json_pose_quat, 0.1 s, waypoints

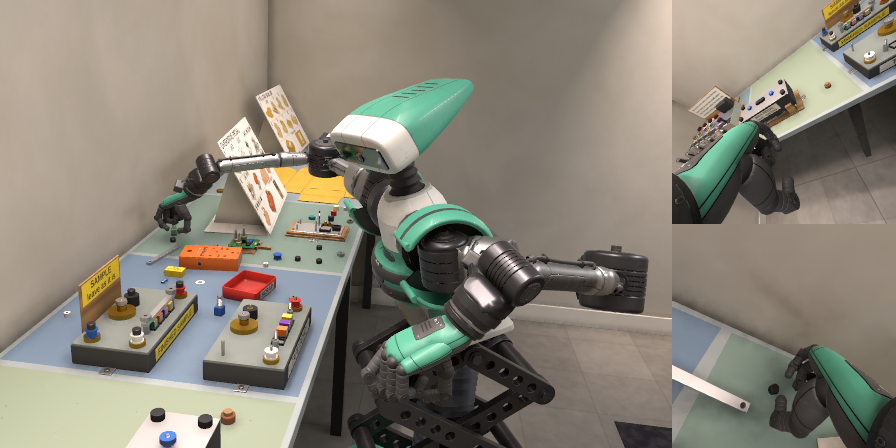R 605 -490 24, 0 0 -100, 81 -58 0, 15, tips 17 26 107, 17 68 108, 6 44 74, -10 40 66, -22 39 60. L 283 580 167, 1 0 -100, -99 16 -1, 23, tips 16 -20 107, 17 -73 108, 6 -43 74, -10 -40 66, -22 -39 60. Base. Camera 545 1279 663, -21 -92 -33, -98 20 5
{"right": {"position": [0.605, -0.490, 0.024], "rotation": [0.002, 0.889, 0.457, -0.001], "gripper": 0.015, "thumb": [0.017, 0.026, 0.107], "index": [0.017, 0.068, 0.108], "middle": [0.006, 0.044, 0.074], "ring": [-0.010, 0.040, 0.066], "little": [-0.022, 0.039, 0.060]}, "left": {"position": [0.283, 0.580, 0.167], "rotation": [0.005, -0.648, 0.762, -0.003], "gripper": 0.023, "thumb": [0.016, -0.020, 0.107], "index": [0.017, -0.073, 0.108], "middle": [0.006, -0.043, 0.074], "ring": [-0.010, -0.040, 0.066], "little": [-0.022, -0.039, 0.060]}, "base": [0.000, 0.000, 0.000]}

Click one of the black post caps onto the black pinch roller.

{"right": {"position": [0.607, -0.489, 0.012], "rotation": [0.002, 0.890, 0.457, -0.001], "gripper": 0.016, "thumb": [0.018, 0.026, 0.106], "index": [0.017, 0.069, 0.108], "middle": [0.006, 0.044, 0.075], "little": [-0.021, 0.039, 0.060]}, "left": {"position": [0.284, 0.580, 0.167], "index": [0.016, -0.074, 0.108], "middle": [0.006, -0.044, 0.073], "little": [-0.021, -0.039, 0.060]}}
